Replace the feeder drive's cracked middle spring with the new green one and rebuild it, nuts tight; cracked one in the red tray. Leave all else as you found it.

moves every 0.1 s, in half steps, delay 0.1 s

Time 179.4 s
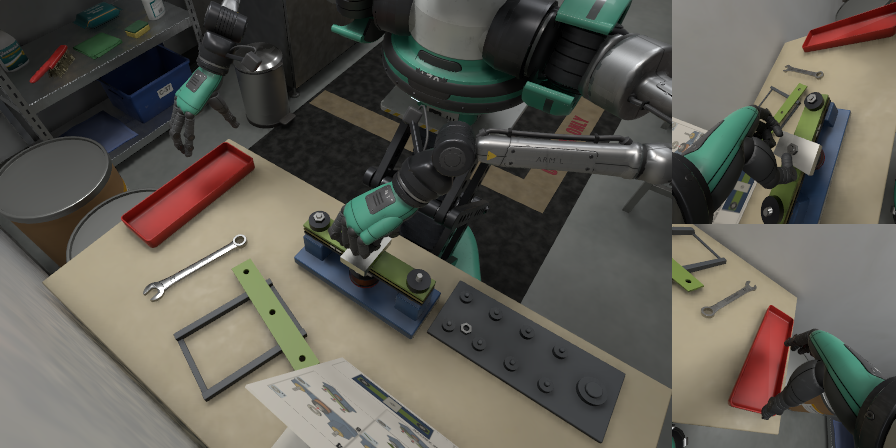C553 R430646419500600500426500433096t515488623i521606624m504606625r487607622l472604602e455595521 L509640347500600500597500523016t517475606i517431607m506456574r490460566l479461559e616584336

L501512502500478500500
L500520500500484500500
L500526500500492500500
L503520501
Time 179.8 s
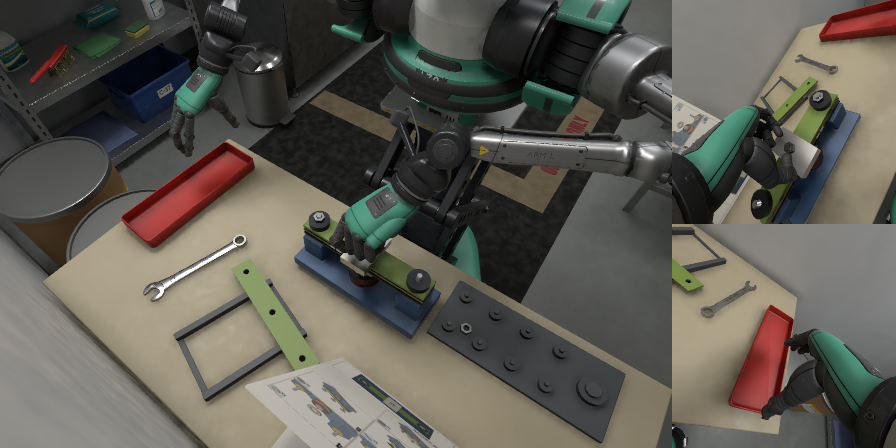C553 R430646419500600500426500433096t515488623i521606624m504606625r487607622l472604602e455595521 L509644347500600500592500539016t517475606i517431607m506456574r490460566l479461559e614584335

hold
hold
L500498500
hold
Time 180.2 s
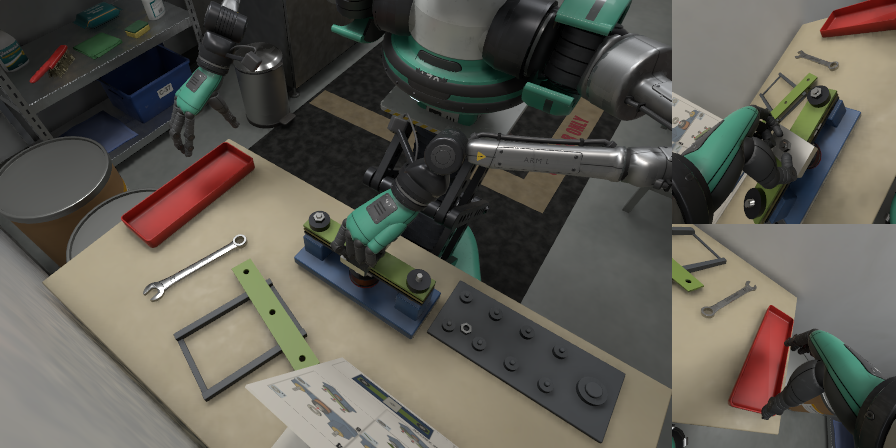C553 R430646419500600500426500433096t515488623i521606624m504606625r487607622l472604602e455595521 L509646347500600500592500539016t517475606i517431607m506456574r490460566l479461559e614585335

hold
Lt501495500i500505500
L498500501499498498500
hold
L499500498500498500500t500498500i500505500
Li501505500
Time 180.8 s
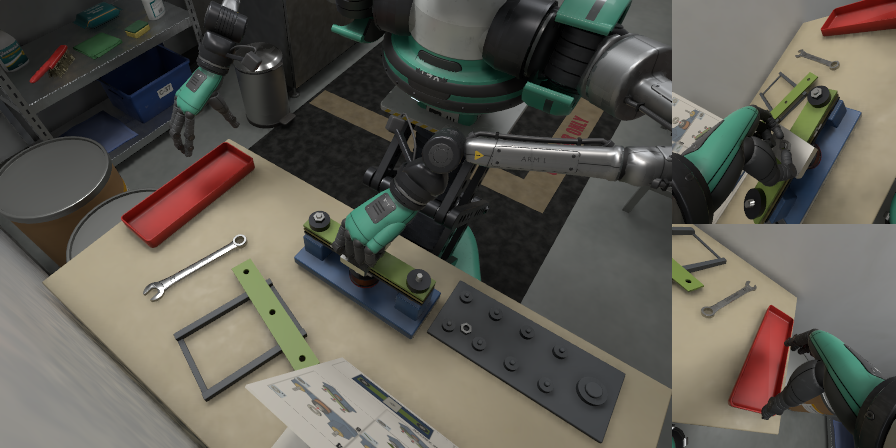C553 R430646419500600500426500433096t515488623i521606624m504606625r487607622l472604602e455595521 L509646347500600500592500540010t518471607i518435608m506456574r490460566l479461559e613584335

Lt500503500i501505500
Li501505500
L500500500500498500500i500505500
Lt500500499i499500500
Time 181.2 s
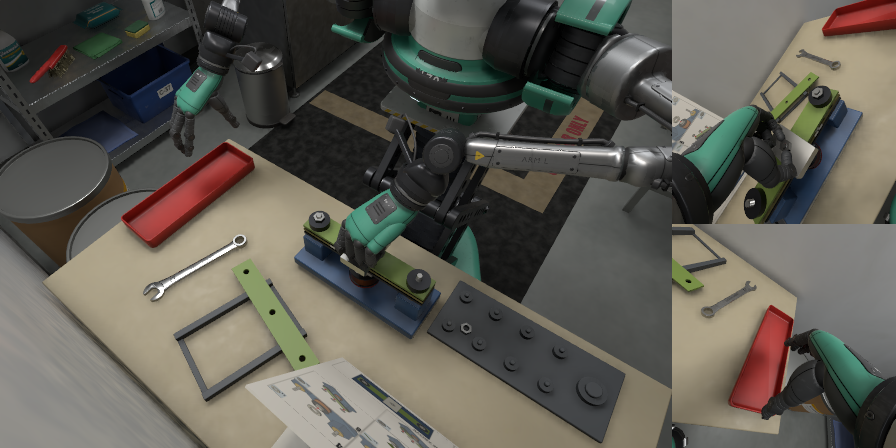C553 R430646419500600500426500433096t515488623i521606624m504606625r487607622l472604602e455595521 L509646347500600500591500541009t518473607i519441608m506456574r490460566l479461559e613584335

L501500502500492500500t500491497i501507496m500500499r500500499l500499499
L502500504500460500500t501482492i503514490m500500497r500500497l500500498
L502500504500424500500t502478489i504519486l501500497e444480493
L502500504500404500500m500500497r500500497l501500497
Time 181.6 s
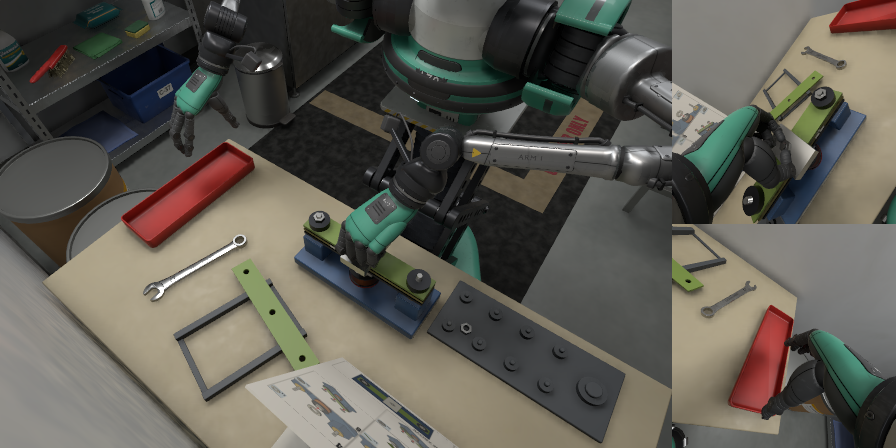C553 R430646419500600500426500433096t515488623i521606624m504606625r487607622l472604602e454595521 L509646347500600500582500558005t517469606i519441608m506456572r490460564l479461558e608583334

L499500503499400498500t503478488i504522484m500500497r500500497
L499500503499398498500m500500497r500500497l500500498e395486503
L499502503497398499500m500500497r500500497l500500498
L497502504497398499500e398490517
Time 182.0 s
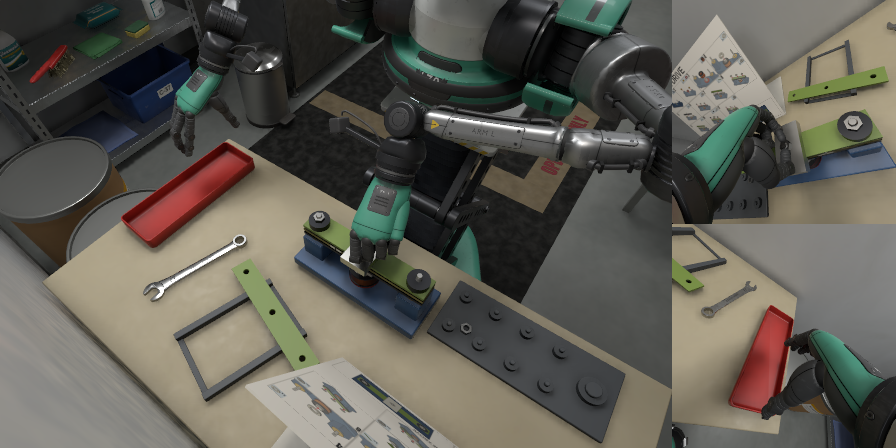C553 R430646419500600500426500433096t515488623i521606624m504606625r487607622l472604602e455595521 L510646348500600501524500597004t517468607i519441609m506456568r490460560l479461555e588580335

Re501492502 L497502504499400498500i505523483m500500497r500499497l500499498e405468529
L497504504499400498500e411436546
L496502502500406500500m500500497l500499498e427440548
L496502502500438500500
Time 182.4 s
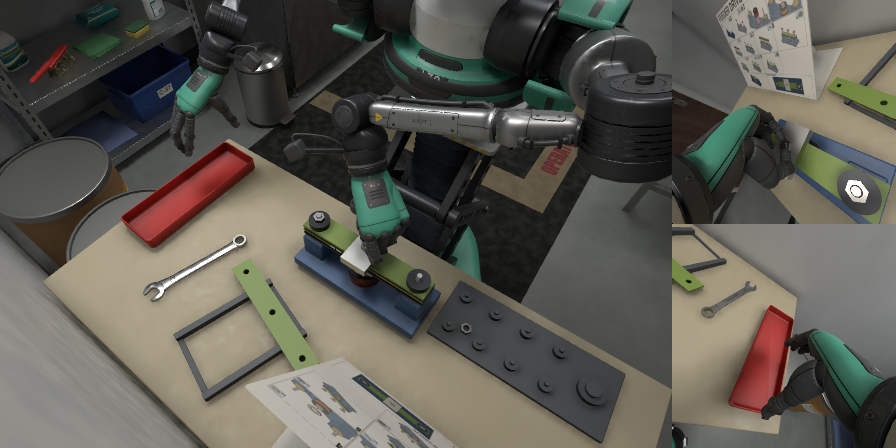C553 R430646419500600500426500433096t515488623i521606624m504606625r487607622l472604602e455595521 L510646348500600500454500589004t517468607i518440609m506456565r491459558l479460553e571571343

Lm500499498r499499499l500499499
hold
hold
L498500501500500500500r500499499l500499499
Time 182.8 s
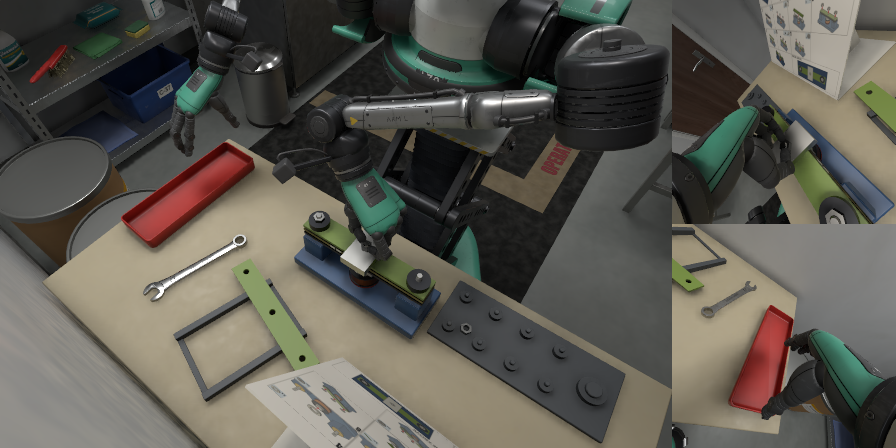C553 R430646419500600500426500433096t515488623i521606624m504606625r487607622l472604602e455594521 L510646349500600500439500579005t517468607i518440609m506455563r490458557l478459551e569570344

hold
hold
hold
L500500500
hold
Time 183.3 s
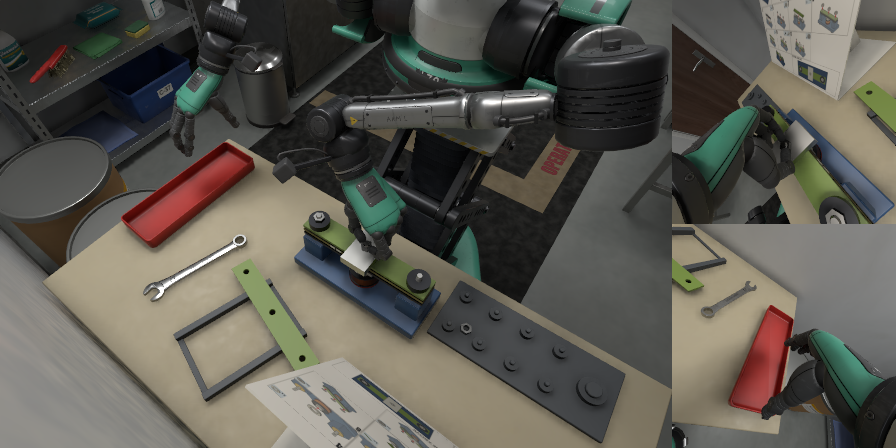C553 R430646419500600500426500433096t515488623i521606624m504606625r487607622l472604602e455594521 L510646349500600500439500579005t518468607i518441609m506455563r490458556l478458551e569570344

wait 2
Lt502480488r500499500
L498502501500502500500t501490495i502512493
L497504499500504500500t500501500i500501500r500501500
L497504499502506499500i500499500r500501500
L497504499502512499500t500502500i500498500
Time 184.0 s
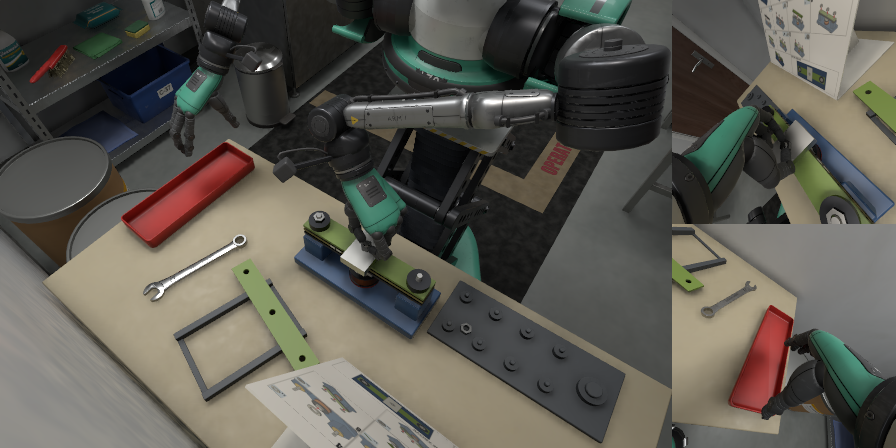C553 R430646419500600500426500433096t515488623i521606624m504606625r487607622l472604602e455594521 L510646349499600500440500580005t518468607i518440609m506455563r490457556l478458551e569570344

L499502498500548500500t500503500i500497500
L500500496500590500500t500504500i500497500e554484488
L501500497500612500500t500507500i499490499m500501504r500501502l500501501
L501500497500616500500t500504500m500500506r500501506l501502505e596494479
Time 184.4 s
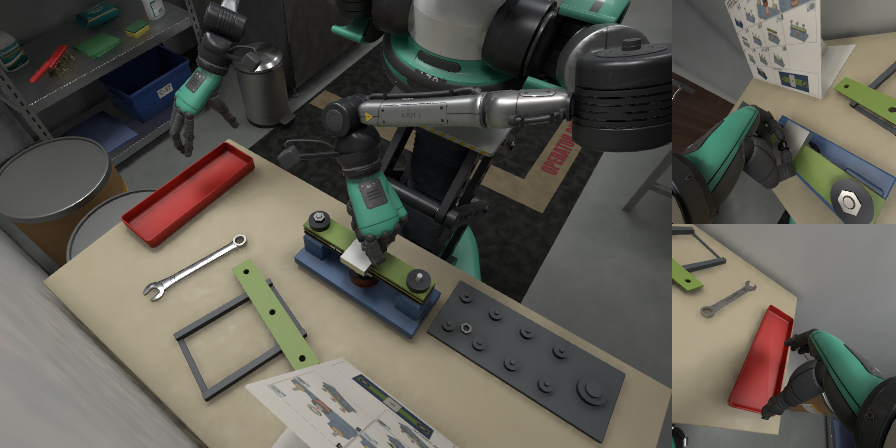C553 R430646419500600500426500433096t515488623i521606624m504606625r487607622l472604602e455594521 L509646348500600500470500595010t518471607i518438609m506455563r490458556l478458551e575568342

L501500497500616500500i499492498m500500506r500501505l500502504
L499500498500616500500i500499499m500500506l501502506e615510486
L499500498501616502500i500502500m500501505r500500502
L499498498503614501500m500501504r500500502l501500504
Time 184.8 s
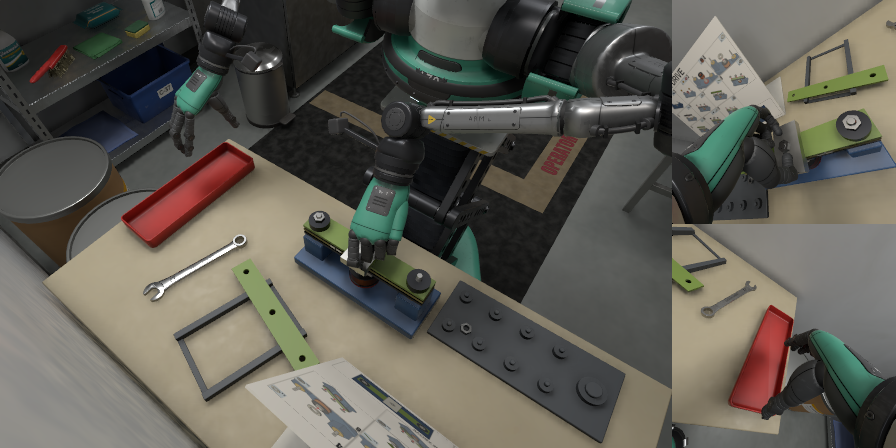C553 R430646419500600500426500433096t515488623i521606624m504606625r487607622l472604602e455594521 L509646348501600500560500580018t518475607i517429607m506456571r490459561l478461556e602570338

L499498498501600502500r500500502l500500502e573528501
L497500499501588502500i500501500m500500501r500500502
L496500497503580501500r500500502l500500501
L496498497503578501500r500500502
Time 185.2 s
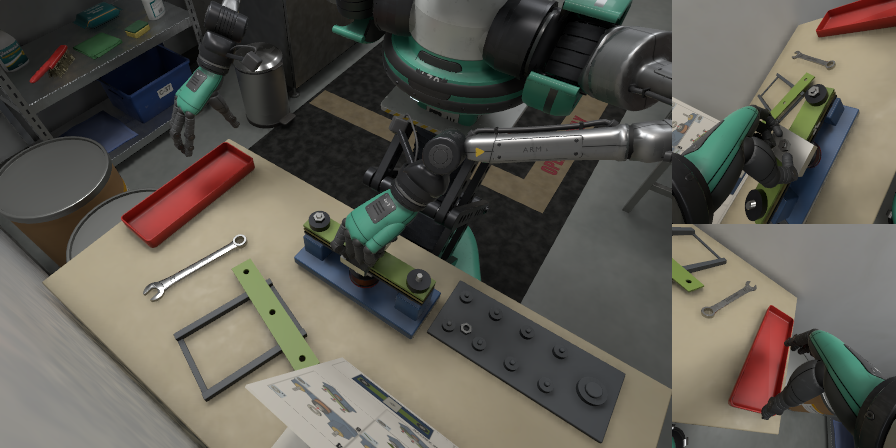C553 R430646419500600500426500433096t515488623i521606624m504606625r487607622l472604602e455594521 L509646348501600499596499529016t518475607i517431608m506457574r490459564l479461559e612574338

L496498497501578502500e508558485
L497500499501580502500e493578481
L500502500502590499500e477586480
L499502503500600500500
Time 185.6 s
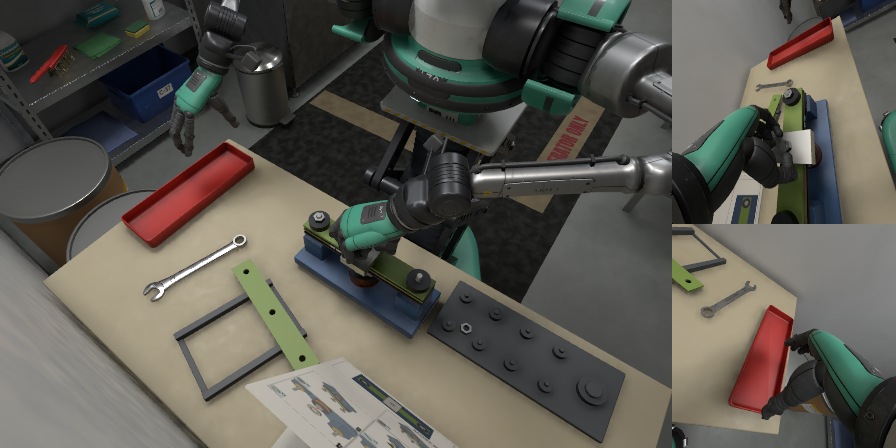C553 R430646419500600500426500433096t515488623i521606624m504606625r487607622l472604602e455595521 L508646347501600500594499466016t518475607i517431608m506457574r490459565l479461560e612589334

L497500504501610502500
L497498504501614502500
L497498504500616500500e397514498
L500500504500618500500
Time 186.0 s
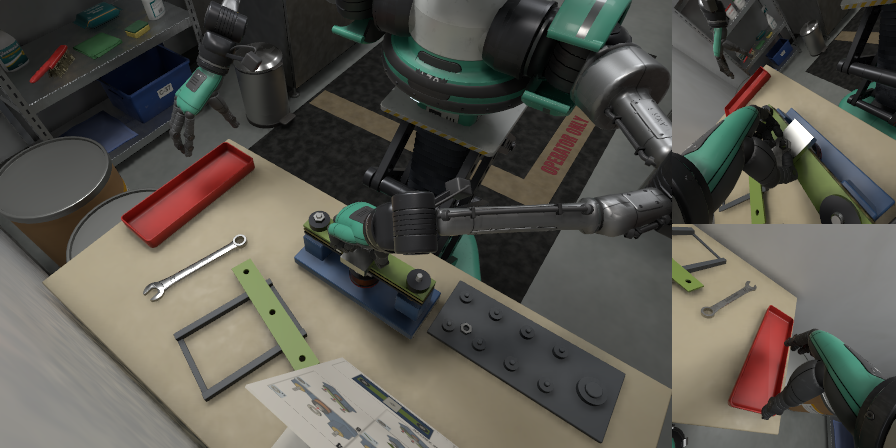C553 R430646419500600500426500433096t515488623i521606624m504606625r487607622l472604602e455594521 L508646348500600500543500410016t518475607i517431608m506457574r490459565l479461560e595596332

L500500504500618500500e391492514
L502500504499612498500
L500498500497574499500e434486516
L500500500497530499500
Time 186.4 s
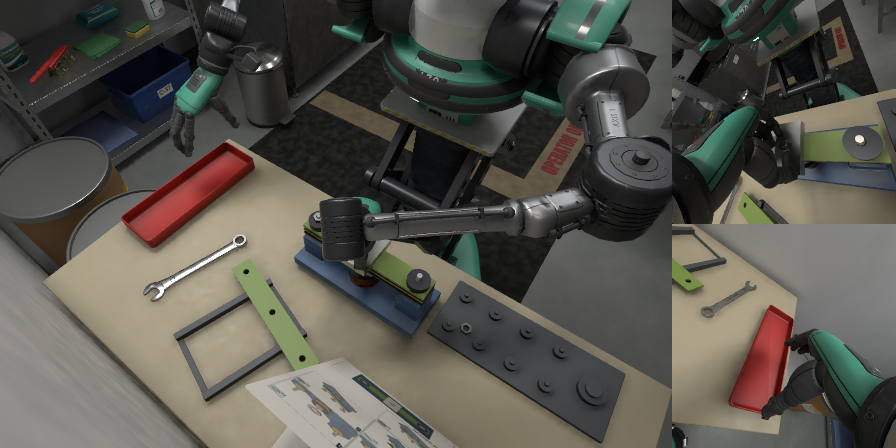C553 R430646419500600500426500433096t515488623i521606624m504606625r487607622l472604602e454594521 L508646349499600501472501404016t518475607i517431608m506457574r490459565l479461560e579595334

L501500497497506499500
hold
hold
L502500499t500498500i500502500
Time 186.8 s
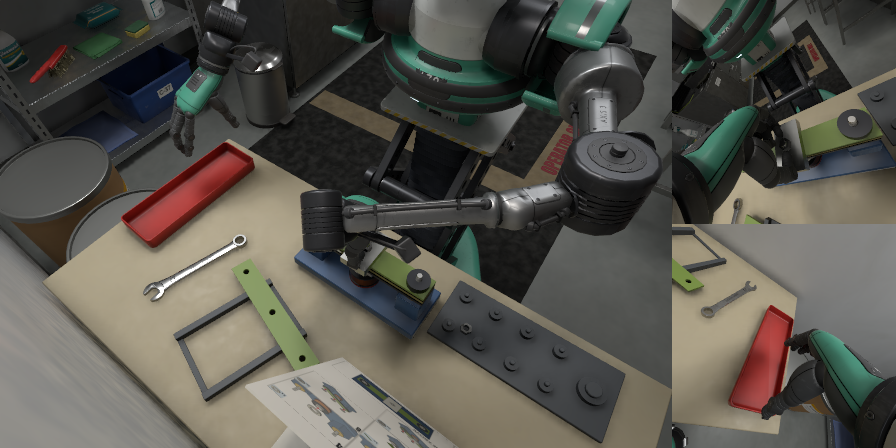C553 R430646419500600500426500433096t515488623i521606624m504606625r487607622l472604602e455594521 L508646349499600500459500409016t518475607i517431608m506457574r490459565l479461560e576594335

L502500499499498498500t500495500i501505500
L502500499499496498500
L502500499500496500500i501505500
Lt500498500i500505500
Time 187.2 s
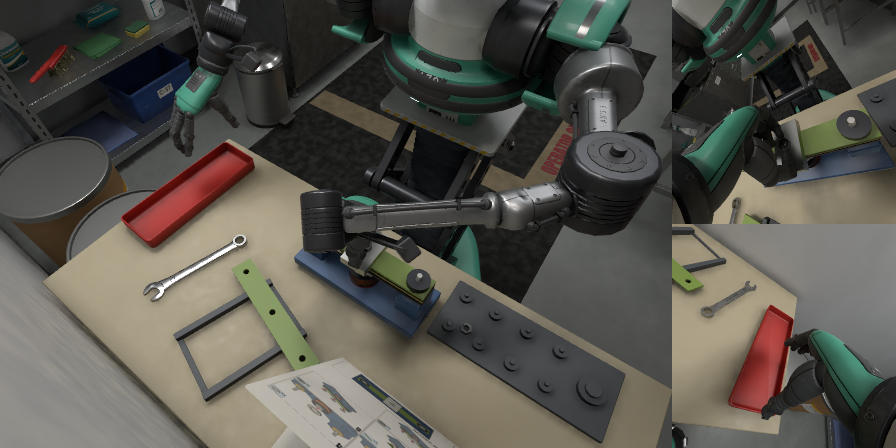C553 R430646419500600500426500433096t515488623i521606624m504606625r487607622l472604602e455594521 L508646348500600500460500408010t518471607i518436608m506457574r490459565l479461560e576594335

L500498500500498500500i500505500
L500498500500496500500t500498500i499500500
L500500500500488500500t500497500i500499500
L501500497500452500500t500496499
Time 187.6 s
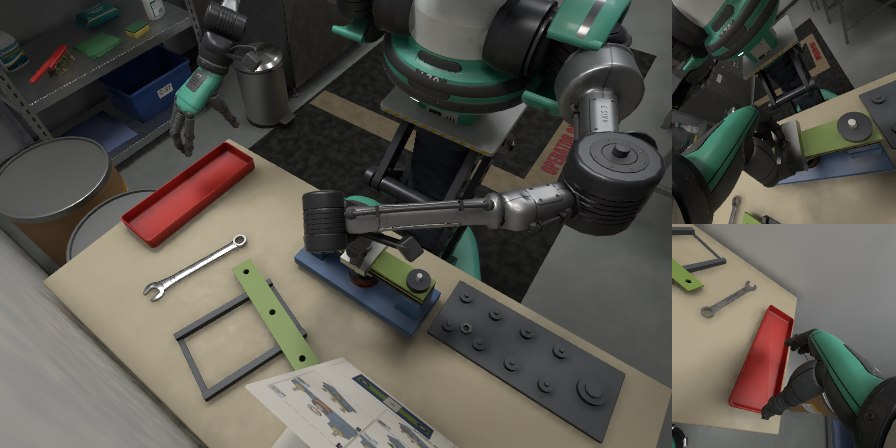C553 R430646419500600500426500433096t515488623i521606624m504606625r487607622l472604602e455594521 L508646348500600500463500407006t518469607i518438608m506457574r490459565l479461560e577594335

L501500497498412501500t500500499i500501499e576498484
L501500497498388501500t501496497i501506497m500500499r500500499l500500499
L501498497500382500500t501491496i502511495m500500497r500500497l501500497e607492492
L501498497501382502500t502487494i503514493
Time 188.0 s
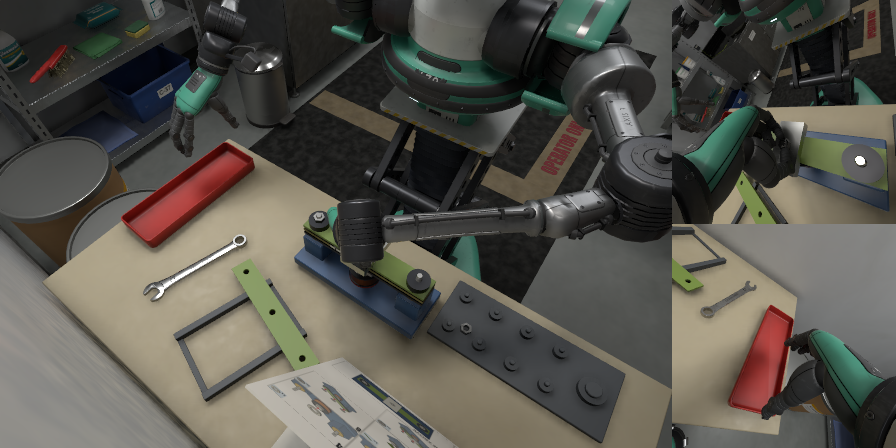C553 R430646419500600500426500433096t515488623i521606624m504606625r487607622l472604602e455594521 L508646348501600499525499403005t517467606i518438608m506457573r490459565l478461559e595594332

L501498497501384502500m500500497r500500497e598480507
L502498499501392502500i502514493m500500497r500500497l501500497
L503498501501398502500m500500497e562460515
L503498501498406501500t501487493m500500497r500500497
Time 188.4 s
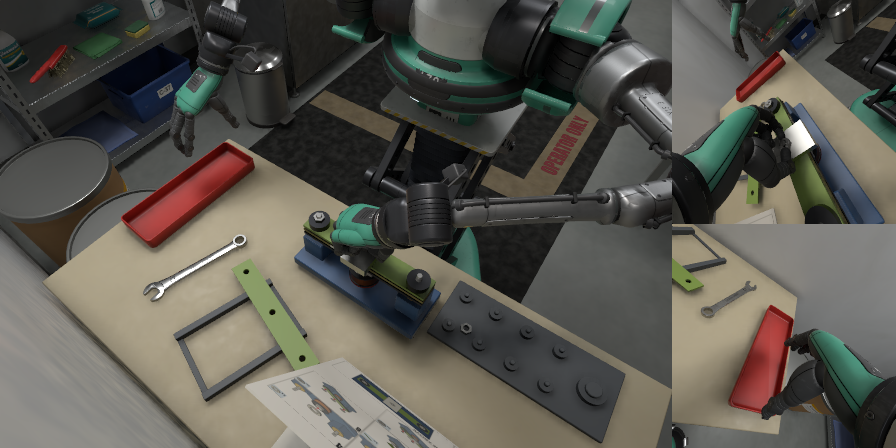C553 R430646419500600500426500433096t515488623i521606624m504606625r487607622l472604602e455594521 L508646347501600500587499450004t518467606i518439608m506456569r490459561l479461556e612588334

L501498502498412501500m500500497r500500497l500500498
L501500502500416500500
L502500504500414500500m500500497r499499498l500499498e496490500
L500500504500410500500
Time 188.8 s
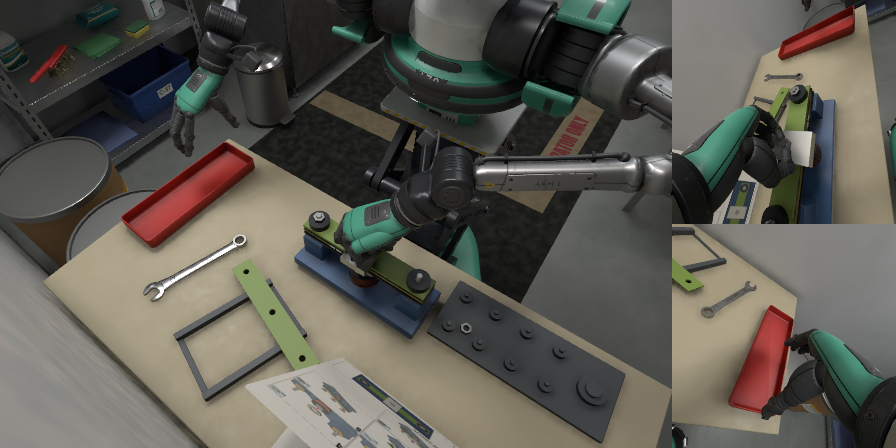C553 R430646419500600500426500433096t515488623i521606624m504606625r487607622l472604602e455595521 L509646347501600501599499511004t519467606i518439608m506456566r491460558l479461553e615583336

L499500503498402501500
L499500503497394499500m500499498r500499499l500499499e421476493
L497498504497386499500
L497498504497384499500e385474501
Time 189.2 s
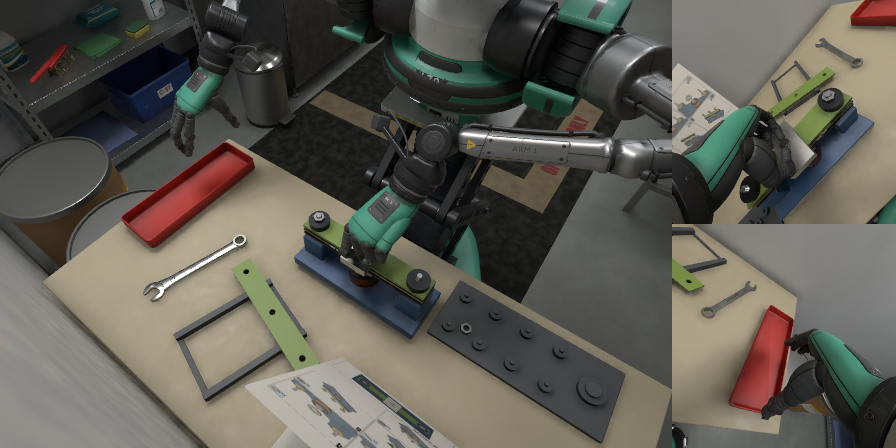C553 R430645419500600500426500433096t515488623i521606624m504606625r487607622l472604602e455594521 L510646347500600501567499574004t518467606i518439608m506456563r490458557l479459552e602580335

L496500502497384499500r500499499l500499499
L496500502499382498500e381494514
Re500502500 L495500504499382498500e389482528
L497500504499384498500e399456543
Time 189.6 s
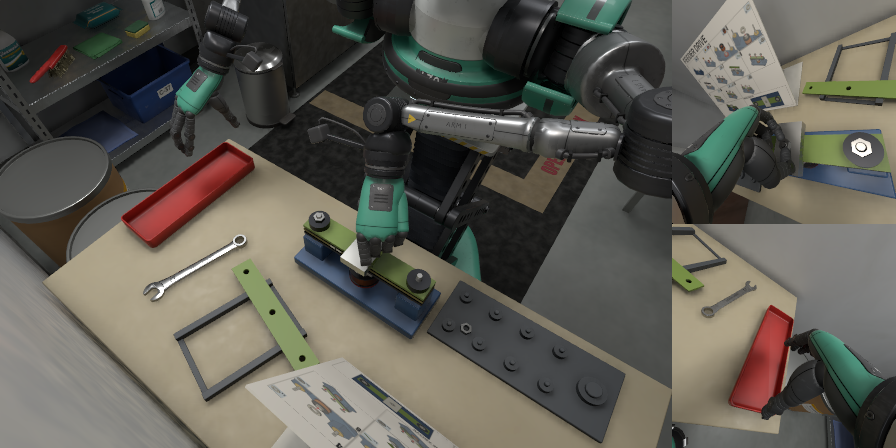C553 R430646419500600500426500433096t515488623i521606624m504606625r487607622l472604602e455595521 L510646348499600501501499600005t518467606i518440608m506455563r490458556l478458551e584578336

L496500502497400499500e419444549
L496498500497442499500
hold
hold
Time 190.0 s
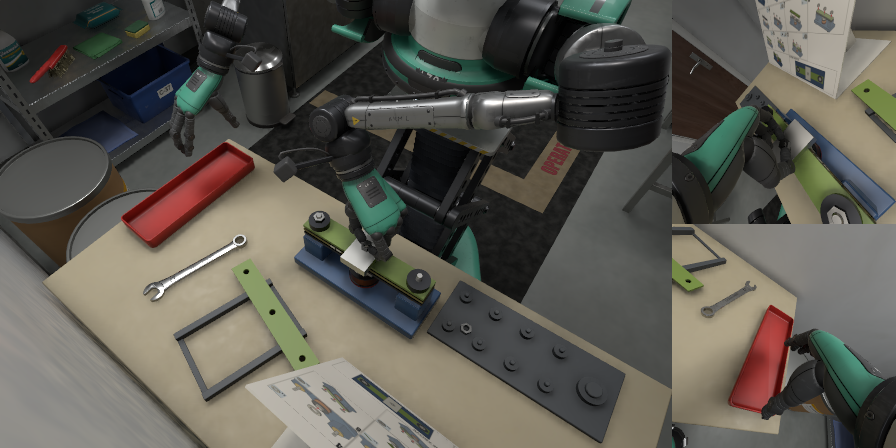C553 R430646419500600500426500433096t515488623i521606624m504606625r487607622l472604602e454595521 L510646349500600500439500579004t518467606i518439608m506455563r490457556l478458551e569570344

hold
L500500500
hold
hold
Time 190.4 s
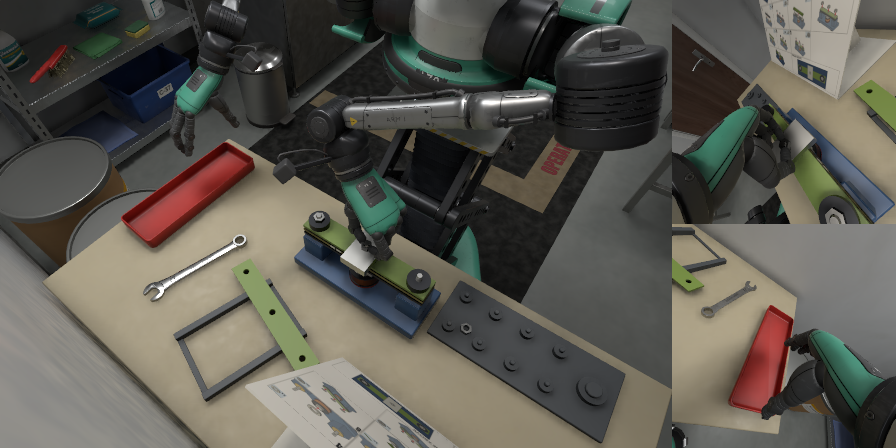C553 R430646419500600500426500433096t515488623i521606624m504606625r487607622l472604602e455595521 L510646349500600500439500579004t518467606i518439608m506455563r490457556l478458551e569570344

hold
L500500500
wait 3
L499500498500502500500t500490495i502511493
L496500497500504500500t500496499i501505498
L496500497500504500500t500501500i500499500
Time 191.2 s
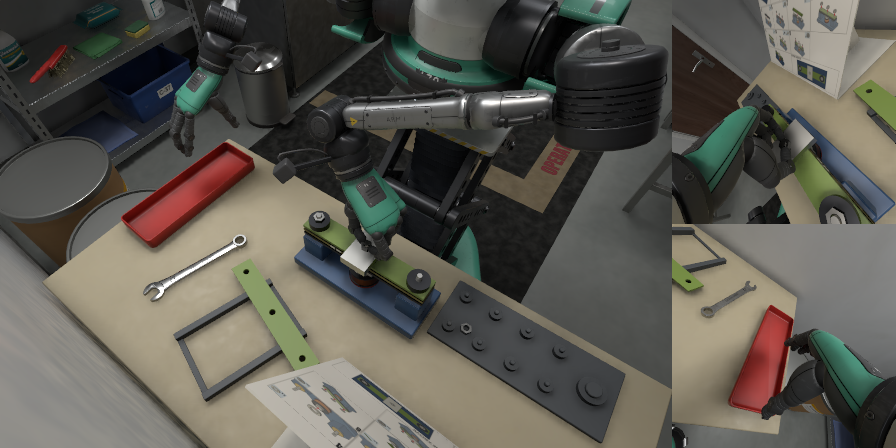C553 R430646419500600500426500433096t515488623i521606624m504606625r487607622l472604602e455595521 L510646349500600500440500580005t518467606i518439608m506455563r490457556l478458551e569570344

L498500496500512500500
L498500496502550499500t501502500i500498500
L500500496502590499500t501503501i500497500e559482485
L503498496500612500500t500506501i499494500m500500501r500500501l500500501
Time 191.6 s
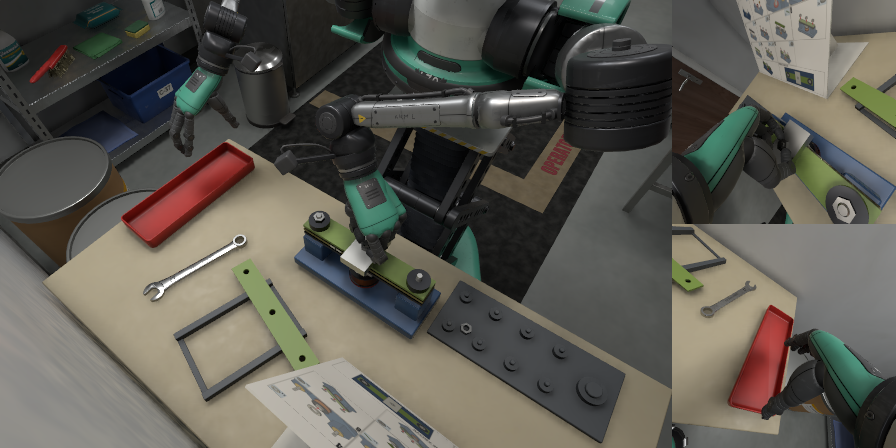C553 R430646419500600500426500433096t515488623i521606624m504606625r487607622l472604602e455595521 L509646348500600500461500592007t518469606i518438608m506455563r490457556l478458551e571569343

L503498496501616502500t499507501i499493499m500501506r500500503l500502504e599492480
L501498497501616502500t498507501i499496500m500502507r500501504l500501503
L499500498501616502500t499502499m500501507r500502507l501502505e615514486
L497500499500616500500t499499499m500500506r500501504l500500503
